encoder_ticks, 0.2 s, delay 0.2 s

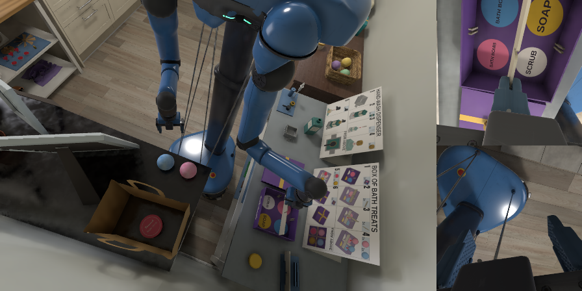R joints -43 -23 135 0 -112 0, 226 -80 135, 0 0 -100, 68 -73 0, 94. L joints 79 0 116 0 -114 -59, 145 554 143, 1 4 -100, 35 -94 -3, 2. Torso joints 719. Base. Camera 530 325 1003, -41 -19 -90, -62 77 12
1560,1784,3585,2049,777,2048,94,2950,2044,3372,2050,753,1382,2,719,0,0,2048

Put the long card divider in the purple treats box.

1561,1783,3585,2049,778,2047,94,2953,2039,3373,2049,750,1376,3,719,0,0,2048
